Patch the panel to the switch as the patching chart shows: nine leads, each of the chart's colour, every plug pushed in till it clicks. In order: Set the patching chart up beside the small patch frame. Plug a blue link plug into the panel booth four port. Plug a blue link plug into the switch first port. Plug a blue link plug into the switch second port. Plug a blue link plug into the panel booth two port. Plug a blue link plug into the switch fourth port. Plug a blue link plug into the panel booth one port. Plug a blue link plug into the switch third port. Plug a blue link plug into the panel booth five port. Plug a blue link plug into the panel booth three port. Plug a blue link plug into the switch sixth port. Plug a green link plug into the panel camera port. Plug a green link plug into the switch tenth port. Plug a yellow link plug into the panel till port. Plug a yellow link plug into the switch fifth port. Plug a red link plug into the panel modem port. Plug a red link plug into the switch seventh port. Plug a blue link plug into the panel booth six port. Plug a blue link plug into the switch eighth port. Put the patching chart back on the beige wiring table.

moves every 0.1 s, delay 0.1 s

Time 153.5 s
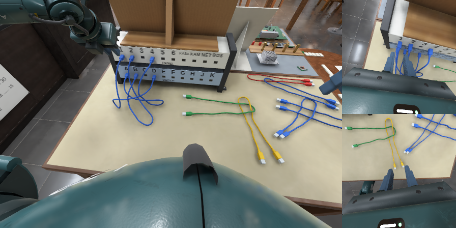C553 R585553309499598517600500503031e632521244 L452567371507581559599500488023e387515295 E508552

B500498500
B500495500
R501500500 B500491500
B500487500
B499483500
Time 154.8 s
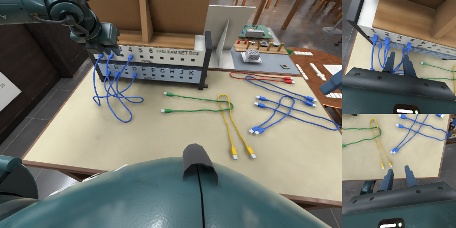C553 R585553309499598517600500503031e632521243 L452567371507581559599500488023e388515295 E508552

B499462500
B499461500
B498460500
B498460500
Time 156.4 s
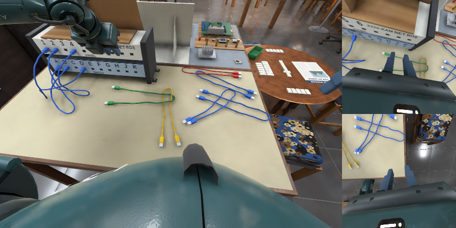C553 R585553309499598517600500503031e632521244 L452567371507581559599500488023e387515295 E508552

B500486500
B500490500
B499494500
hold
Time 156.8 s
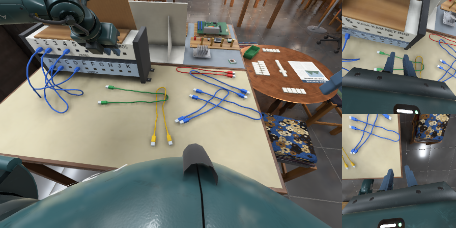C553 R585553309499598517600500503031e632521243 L452567371507581559599500488023e387515295 E508552

hold
hold
hold
hold
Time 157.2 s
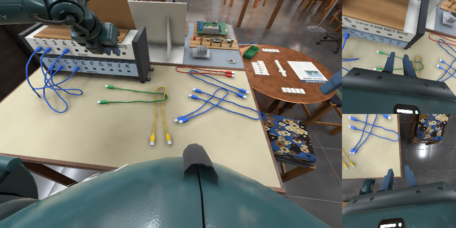C553 R585553309499598517600500503031e632521244 L452567371507581559599500488023e388515295 E508552

R500510506501507500497 L513504496499503500500
R500521512501515500496 L527509493497507501503
R500532518501523499500 L541514490495511501500
R500538523502529499500 L549516487494513501500
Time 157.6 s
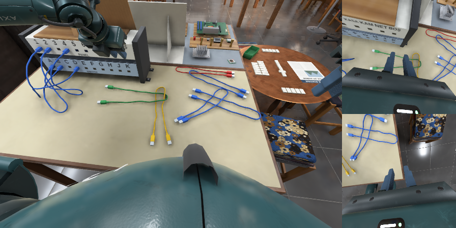C553 R585559312502598518599500489027e632521245 L459569369510582556598500481023e390515298 E508552

R499542525503532499500 L553517485494514502500e530494524
R500543524503532499500 L554517485494514502500e535495525
R500542523502531498500 L553517486494514502500e536499524
R499542524502531498500 L552517485494514502500e537501522
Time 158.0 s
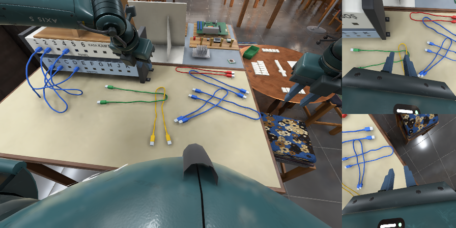C553 R585577322512598518585500447027e630523254 L481577363518587545592501462026e402513308 E508552

R499542524503531498500 L551517486494513502500
R499542522503530498500e484507532 L552516485495513503500
R500538517502523498500 L552516485495514503500
R500532511501515499500 L551517485495514503500
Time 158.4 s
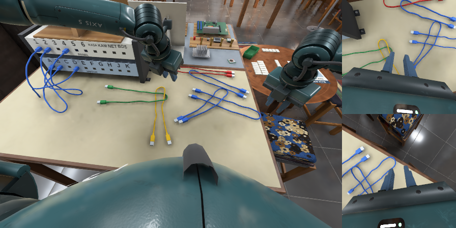C553 R584594332521597513554500416027e624525268 L503583357522591534583501444026e419514317 E508552

R500523505501507500500 L552517485495514503500
R500514501 L552517485496514504500
R500506500 L551516486496513504500
R500502500500500500500 L548517486496512504500
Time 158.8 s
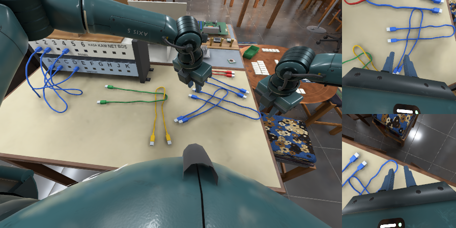C553 R584603334523597512546500411027e621529273 L525591350522595523570500429026e439519322 E508552

L539520488497510503500
L529522491498508502500e531513498
L515519496e519511499
L505514499500502500500e507507500
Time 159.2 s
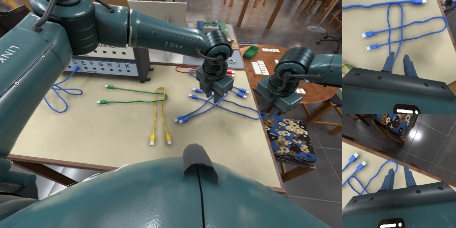C553 R584603334523597512546500411027e621529274 L540599346521597515560500420026e457525322 E508552

L500507500e500502500
L499503500500500500500e501500500
Le500500500
hold
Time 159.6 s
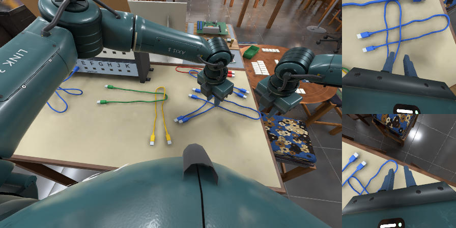C553 R584603334523597512546500411027e621529273 L540602346521597515559500419026e459527322 E508552

R500502501500500500496 L500502501500500500495
R502510504 L501510506
R504520507500500500495 L501520510500500500497
R505525507 L501526510
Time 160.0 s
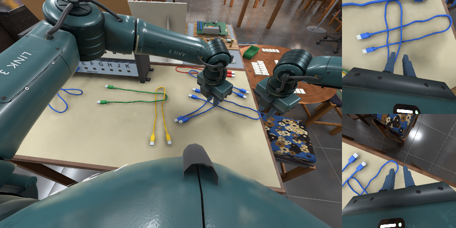C553 R585606335523597512546500411021e621530274 L540605347521597515559500419018e459529322 E508552

R503524505 L501525507
R501519502 L500520504
R501512501 L500513502
R500505500 L500506500
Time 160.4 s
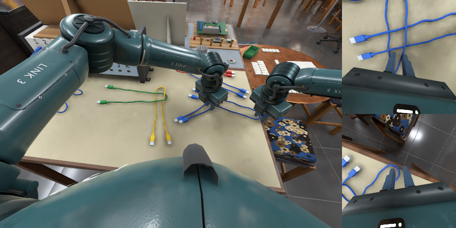C553 R586615336523597512546500411022e619534276 L541614350521597515559500419018e461535322 E508552

R500502500 L500503500
hold
R500502500500500500478 L500502500500500500482
hold
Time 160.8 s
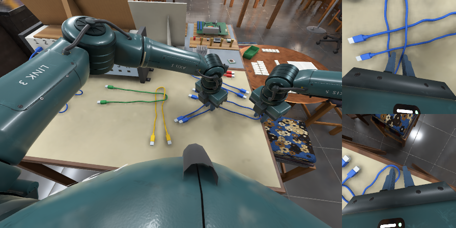C553 R586615337523597512546500411021e619535277 L541615350521597515559500419018e462536322 E508552

hold
hold
hold
hold
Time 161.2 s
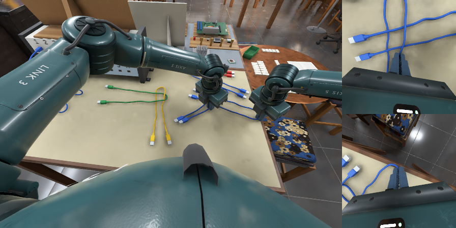C553 R586615337523597513546501411004e619535277 L541615350522597515559499419004e462536322 E508552

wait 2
R509492495 L499490502
R518483491 L499479501500498501500
R525477489 L502480496500494500500
R528479487500501501500 L504491492500491500500
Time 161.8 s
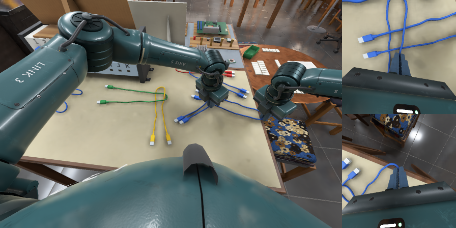C553 R589612335523597512546500411004e622533273 L541611350521597515560500420004e461534322 E508552

R532484485499502500500 L503499495500494500500
R534489484499503500500
R535492484500503500500e513497470 L500500500
R535494482500504500500
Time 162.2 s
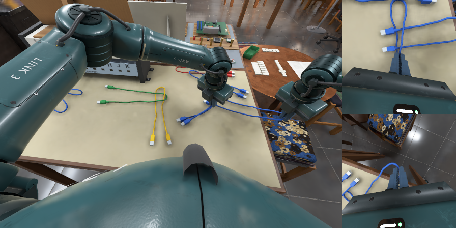C553 R601605330523597511544500410004e628531261 L542608348519597517566500425004e462532322 E508552

R534496479500505500500
R530497476500507500500
R520497472500510499500
R510497468499513499500
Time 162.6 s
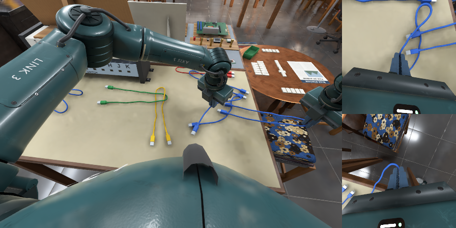C553 R616603320523597510537501407004e633532247 L542609348520597517566500425004e462532322 E508552

R500499467499513500500
R495500468500514500500
R494501468500514500500
R493500468499514500500
